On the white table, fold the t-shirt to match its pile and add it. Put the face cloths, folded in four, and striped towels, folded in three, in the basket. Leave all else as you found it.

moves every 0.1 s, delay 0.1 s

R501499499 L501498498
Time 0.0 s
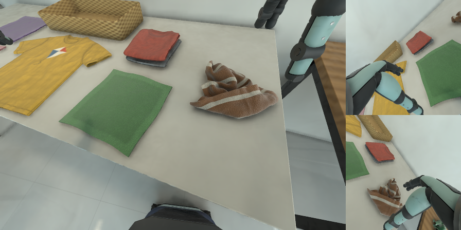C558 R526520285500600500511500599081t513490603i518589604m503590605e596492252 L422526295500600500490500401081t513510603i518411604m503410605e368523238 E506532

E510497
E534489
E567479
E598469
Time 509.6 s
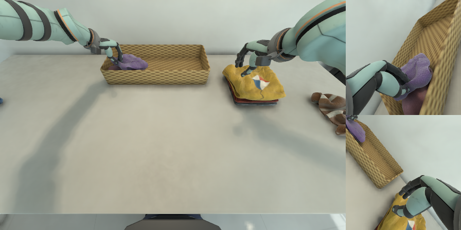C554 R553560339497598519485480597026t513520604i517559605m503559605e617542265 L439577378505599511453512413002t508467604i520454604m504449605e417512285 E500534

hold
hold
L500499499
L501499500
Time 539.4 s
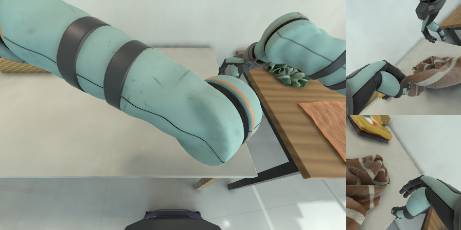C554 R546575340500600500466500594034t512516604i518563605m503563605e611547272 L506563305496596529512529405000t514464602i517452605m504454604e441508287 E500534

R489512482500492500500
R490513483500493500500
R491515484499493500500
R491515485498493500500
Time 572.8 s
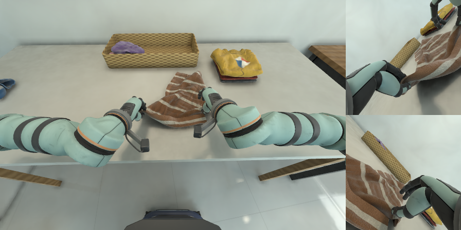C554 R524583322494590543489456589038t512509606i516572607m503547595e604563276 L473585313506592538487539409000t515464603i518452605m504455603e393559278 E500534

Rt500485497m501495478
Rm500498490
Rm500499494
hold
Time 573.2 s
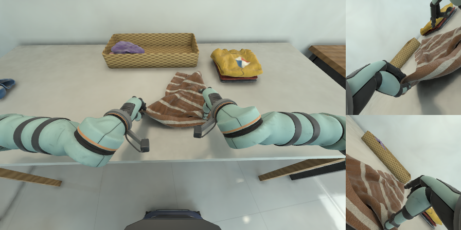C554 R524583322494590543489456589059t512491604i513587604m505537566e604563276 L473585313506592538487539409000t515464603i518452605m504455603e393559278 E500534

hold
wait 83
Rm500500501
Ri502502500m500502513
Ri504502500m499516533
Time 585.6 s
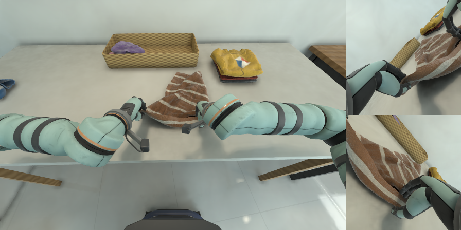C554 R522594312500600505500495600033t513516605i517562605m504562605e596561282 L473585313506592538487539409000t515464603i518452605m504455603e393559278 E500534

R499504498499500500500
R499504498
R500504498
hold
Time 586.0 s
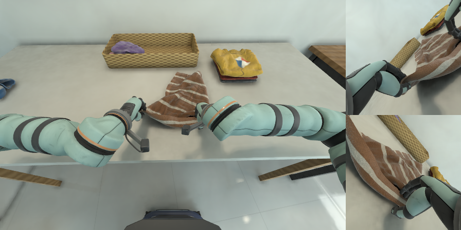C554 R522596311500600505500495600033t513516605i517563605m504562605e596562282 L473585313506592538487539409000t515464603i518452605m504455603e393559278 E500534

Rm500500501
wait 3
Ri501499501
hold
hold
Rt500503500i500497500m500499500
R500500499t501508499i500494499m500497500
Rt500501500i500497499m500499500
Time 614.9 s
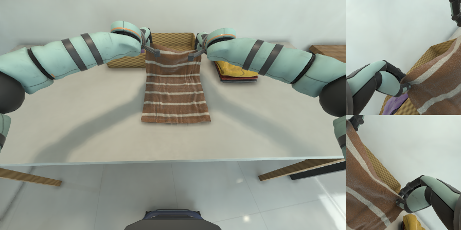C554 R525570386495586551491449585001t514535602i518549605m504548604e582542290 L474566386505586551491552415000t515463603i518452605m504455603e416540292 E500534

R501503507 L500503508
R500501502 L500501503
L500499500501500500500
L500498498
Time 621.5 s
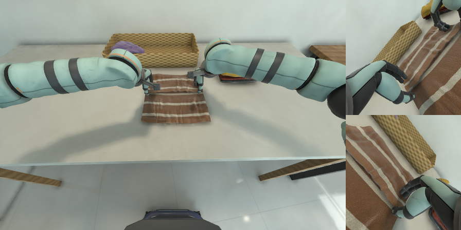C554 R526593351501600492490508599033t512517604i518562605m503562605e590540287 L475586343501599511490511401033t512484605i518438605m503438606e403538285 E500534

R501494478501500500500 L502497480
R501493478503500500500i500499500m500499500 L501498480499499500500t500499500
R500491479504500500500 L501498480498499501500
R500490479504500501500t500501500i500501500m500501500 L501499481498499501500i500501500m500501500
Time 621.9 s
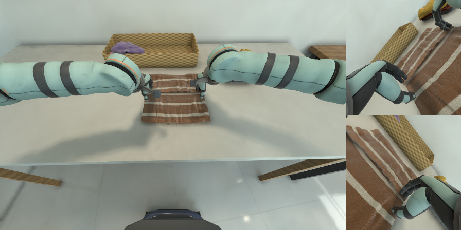C554 R527592343501600495490505599033t512517604i518562605m503562605e594539285 L475586336501600510491510401033t512484605i518438605m503438606e401537285 E500534

R501492479504500501500i500499500m500499500 L501500482498499500500
R500495479503501500500i500501500m500500501 L501500483499499500500
R499498479502502500500t501504500i500497500m500498500 L501500484499499500500
R500498479t501500500i500501500m500499500 L500501485499499500500t500499500
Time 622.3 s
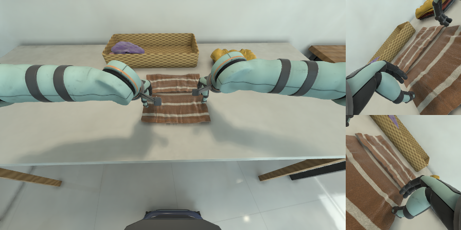C554 R526589333500600501491499600031t513518604i518562605m503562606e599536282 L476586327500600508492508401031t513483605i518439605m503439605e401535284 E500534

R500498478501501500500t500499500i500499500 L500501486499499500500
R499497478501502500500 L501501487499499500500
R499497480501502500500 L501501488498499500500
R500498482501501500500i500501500 L501502490
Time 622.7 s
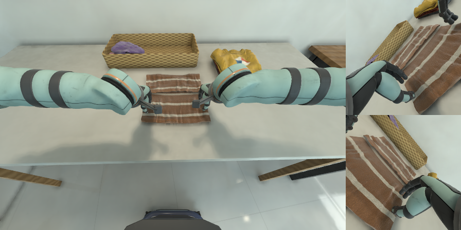C554 R526588324500600504493496600031t513518604i518561605m503561605e600535280 L476587321500600506494506400031t513482605i518439605m503439605e400535284 E500534

R500499486t500501500i500499500 L501501493499499500500
R499499490500501500500 L500500495
Ri500499500
hold
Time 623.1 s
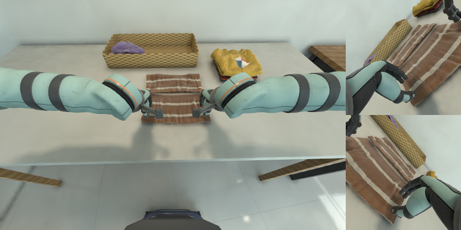C554 R526588319500600505495495600030t513518604i518560605m503561605e601534280 L476588319500600505495505400031t513482605i518439605m503439605e401535284 E500534

R500499499
hold
L500499499
R500500498 L500500498
R500502497501500500500 L500502498
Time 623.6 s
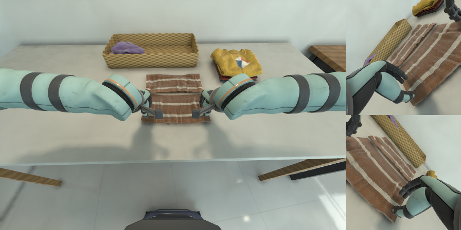C554 R526589319500600504495496600029t513518604i518560605m503561605e601534280 L476589319500600504495504400031t513482605i518439605m503439605e401535284 E500534

R501504497 L501504497501500500500
R501506497 L501506496
R501507496501500500500 L500508495501500500500
R501508495 L500509495501500500500
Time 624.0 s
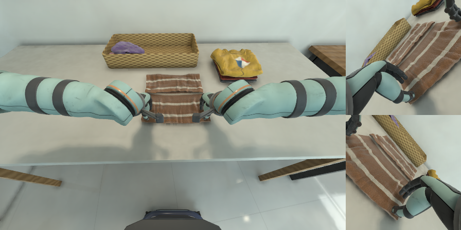C554 R527592318500600506495494600029t513518604i518560605m503561605e601536280 L476592318500600506495506400031t513482605i518439605m503439605e401537285 E500534

R501508495501500500500 L501508495501500500500
R501507496 L501507495501500500500
R501505496501500500500 L500505496
R500503497 L500503498
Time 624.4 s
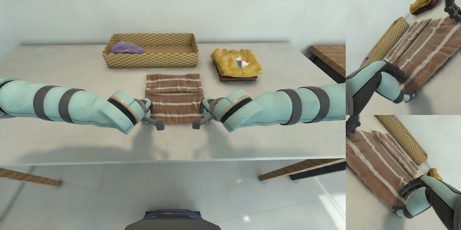C554 R527595317500600507495493600029t513518604i518560605m503561605e602538280 L476596316500600507495507400031t513482605i518439605m503439605e401539285 E500534

R500501498
L500499498
hold
hold
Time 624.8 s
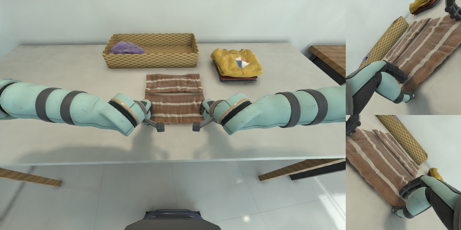C554 R527596316500600507495493600029t513518604i518560605m503561605e602539280 L476596316500600507495507400031t513482605i518439605m503439605e401540285 E500534

hold
R500499499 L500499499
R500500499 L500500500
L500501500
R500500499t500502500i500499500m500498500 L500501499t500498500i500502500m500502500
R500501499t500506499i500497499m500498499 Lt500495499i500504499m500502499
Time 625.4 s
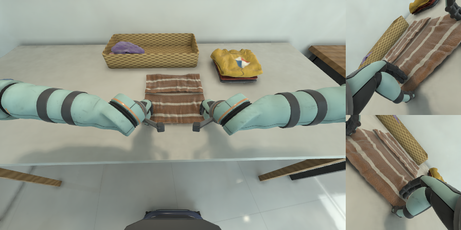C554 R527597316500600507495493600029t513518604i518560605m503561605e602540280 L476597316500600507495507400030t513482605i518439605m503439605e401541285 E500534

Rt501512498i500493499m500496499 Lt501488498i500508499m500504499
R500501499t501516496i499490498m500494498 L500500499t501483495i500511497m500506498
R499501499 L500500499t501487497
R499501499t500504499i500496499m500497500 L500500499t500496499i500504499m500503500
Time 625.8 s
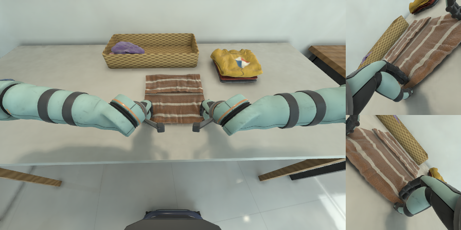C554 R527597316500600507495493600010t514531602i517553604m503555604e602540280 L476597316500600507495507400010t514469602i518448604m503444604e401541285 E500534

Rt499498501i500500501 L500500499t500503502i500499501
Rt499495502i500501501 Lt499505502i500498501m500500501
Rm500500501 Li500498501
Rt500496502m500499501 Lt500503501m500501501
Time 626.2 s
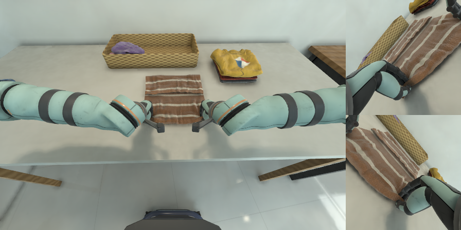C554 R527598317500600508495492600010t513531603i517552604m503554604e602540281 L476598316500600507495507400010t513470603i518449604m503446604e401541286 E500534

L500501500t500503501i500498501
Rt500498501i501502501
Ri501501501 L500501499
Rt500497501i500502501m500501501 Lt500503501i500498501m500499501
Rt500495501i500504501m500502501 L500500499t500505501i500496501m500498501
Rt500493501i500505501m500503501 Lt500506501i500495501m500497501
R501501499m500504501 Lt500506501i500495501
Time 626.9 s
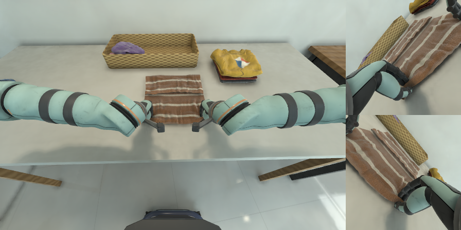C554 R527597317500600508495492600012t513528604i517552605m503554605e602540281 L476598317500600507495507400014t513473604i518448605m503446605e401541286 E500534

Rt500493501i500504501 Lm500496500
R500501499t499493500i500504500m500504500 Lt499506500i500497500
Li500497500
Rt499496500i501501500m500501500 Lt500502501i500500501m500500501
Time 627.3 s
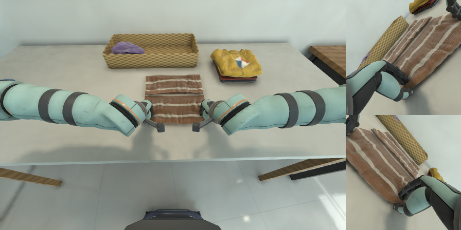C554 R527597317500600508495492600020t513523604i517556605m503557605e602540281 L476597317500600507495507400020t513476604i518444605m503443605e401541286 E500534

R500500499t500503500i500497500 Lt500495499i500503499m500501500
Rt501511498i500493499m500497500 Lt501488497i500507498m500503499
Rt501517496i499489497m500495499 Lt501484495i500510497m500505498
R500501499 Lm500504499
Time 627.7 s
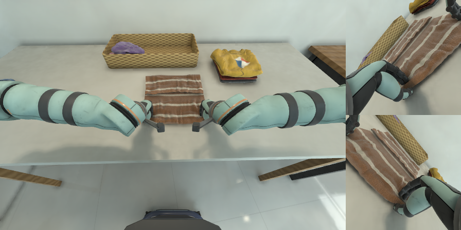C554 R527597317500600507495493600013t513529603i518553605m503556604e602540280 L476598316500600507495507400011t513470602i518448604m503445604e401541285 E500534

Ri500494498m500496499
Rt501507498i500495499 Lt501495499i499505499m500502500
Ri500494499m500497500 Lt501495499
R500501499m500497500 L500500499t501494498i500506498m500502500
R500502499t500504499i500496499m500498500 L500501499t501496499i500505499
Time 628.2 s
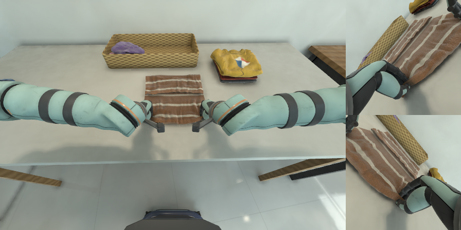C554 R527597317500600508495492600004t514534602i517549604m503552604e602540280 L476598316500600507495507400002t513464601i518450604m503449603e401541285 E500534

Rt500502499i500497499 Lt500499500i500503499
Rt499500500i500499500m500499500 Lt500502501i500501500m500499501
Rt500501500i500498500 Lt500500501i500502500m500500501
Rt500506499i500495499m500498500 Lt501495499i500506499m500502500
Rt501510496i500493497m500496499 L500500499t501491497i500508498m500503500
Rt501510496i500492497 Lt501491496i500508497m500504499
Rt501510496m500496499 L500501499500500500500t501491496i499508497
Li499508497
L500500499
hold
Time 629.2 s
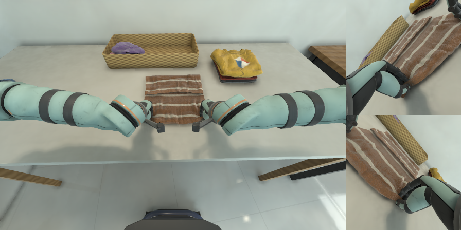C554 R527597317500600508495492600003t514534603i518549604m503550604e602541280 L476598316500600507495507400001t513464602i517451604m503451604e401541286 E500534

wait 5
L499501499
hold
hold
R500498499 L500497500
R500494500 L499492501
R500488503t501510496i499492497 L499486503
R500482504499500500500m500497499 L500481504
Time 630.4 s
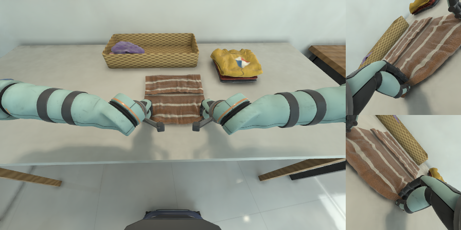C554 R527596317500600507495493600002t514534603i518549604m503549604e602539280 L476595317500600507495507400001t513464602i517451604m503451604e401539285 E500534

R500478506 L500478506499500500500
R499476509499500500500t501511496 L500477509
R499477512 L500476512
R500478515499500500500 L499478515499500500500
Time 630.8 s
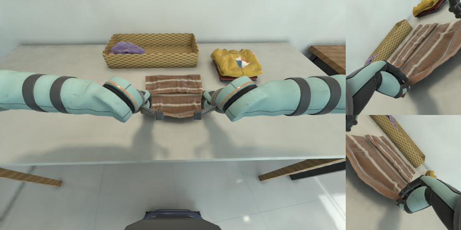C554 R527587321500600506495494600001t513534603i517549604m503548604e601533279 L476586321500600506495506400001t513464602i517451604m503451604e401534284 E500534

R500479516i500491497 L500480517
R500481517499500500500 L500481517499500500500
R500483519498500499500 L500482519498499500500
R500484521498500499500 L499484521498499500500
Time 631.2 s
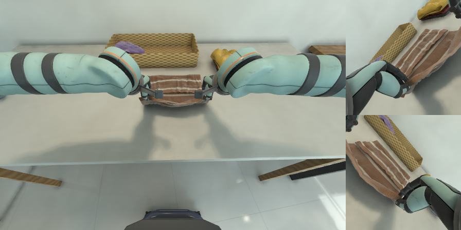C554 R527579328500600503495497600001t514534603i518549604m503548604e600530280 L476578328500600504495504400001t513464602i517451604m503451604e402530284 E500534

R500487523498500500500 L499488522498500500500
R500490523498500500500 L500491523498500500500
R500494524497500500500 L500494524497500500500
R499498525496500500500 L500498525496500500500
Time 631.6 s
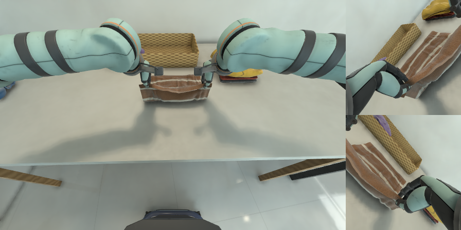C554 R527574339500600499495501600002t514534603i518548604m503548604e595530283 L476573339500600499496499400001t513464602i517451604m503451604e406530286 E500534

R499501525495500500500 L500501525495500500500
R500503525495500500500 L500502525495500501500
R500504523495500500500 L500504523495500501500
R500506522495500499500 L500506522494500500500
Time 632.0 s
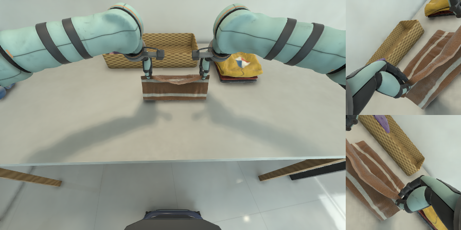C554 R527575350500600490495510599002t514534603i518548604m503548604e588532287 L476574350499600491496491401000t513464602i517451604m503451604e413533290 E500534

R500511521494500499500 L499511521494500500500i500508497
R500515519494500500500 L499516520495500500500
R500518517495500500500 L500518517496500500500t501490496
R500519514496500500500 L500519513496500500500
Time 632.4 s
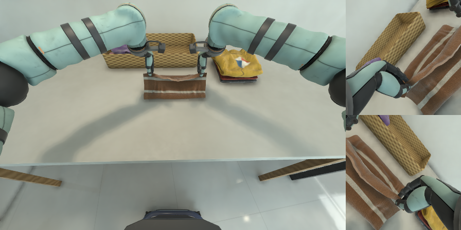C554 R527580358501598481495519598002t514534603i518548604m503548604e581536290 L476579359499598482496482402000t514464602i518451604m503451604e420536292 E500534

R500518510497500500500 L500518510497500500500
R500516507498500499500 L500516507498500501500
R500512504499500499500 L500512504498500501500m500502499
R500508502499500500500 L500508502499500500500
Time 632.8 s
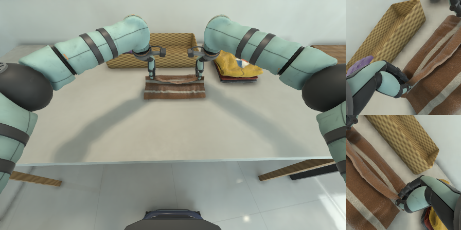C554 R527589364502597475495525597002t514534603i518548604m503548604e574542293 L476589364498597476496476403000t514464602i518451604m503451604e427542294 E500534

L500503500
R500500498
hold
hold
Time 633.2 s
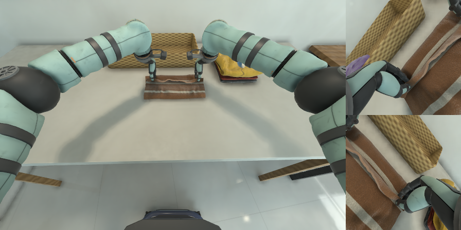C554 R527591365502597475494525597002t514534603i518548604m503548604e573542293 L476591365499597475496475403000t514464602i518451604m503452604e428543294 E500534

hold
hold
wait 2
R500498501 L500498501
R500497504 L500499503
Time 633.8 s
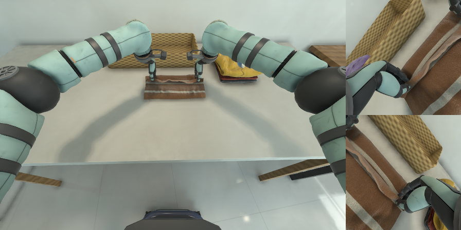C554 R527591365502597475495525597002t514534603i518548604m503548604e573542293 L476591365499597475496475403000t514464602i518451604m503452604e428543295 E500534

R500497504 L500499504
R500498504501501500500 L500498504
R500498504 L500498503
R500497503 L500498503
